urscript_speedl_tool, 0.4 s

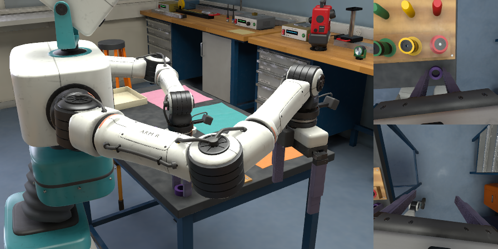R 232 513 829, 0 100 0, 35 0 -94, 128. L -25 641 1062, 0 100 -1, 60 0 -80, 41. Base. Camera 628, -1 39 92, 100 2 0

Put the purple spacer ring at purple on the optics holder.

speedl(in_tool([0.000, 0.000, 0.000, 0.00, 0.00, 0.00]), a=5) # right
rq_move(0) # right
speedl(in_tool([0.000, 0.001, -0.077, 0.00, 0.00, 0.00]), a=5) # left
rq_move(184) # left
set_base([0.000, 0.000, 0.000])
